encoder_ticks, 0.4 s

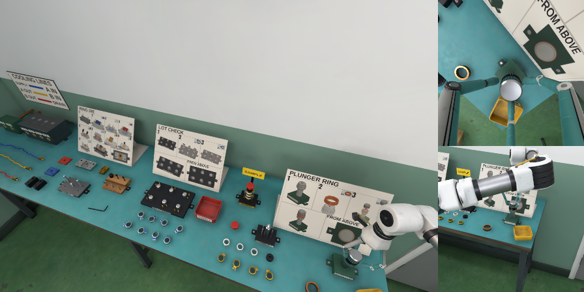R joints -22 106 21 90 -76 84 -87, 477 -503 135, -1 0 -100, 5 -100 0, 56, tips 0 -35 199, 30 17 199, -29 17 199. Torso joints 283. Base. Camera 139 -6 1012, 72 5 -69, 6 -100 -1
1803,3253,2290,3073,1184,3004,1058,56,0,-35,199,30,17,199,-29,17,199,283,0,0,2048

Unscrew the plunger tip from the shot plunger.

1825,3266,2254,3076,1197,2987,1781,61,0,-36,200,32,19,199,-33,19,200,282,0,0,2048
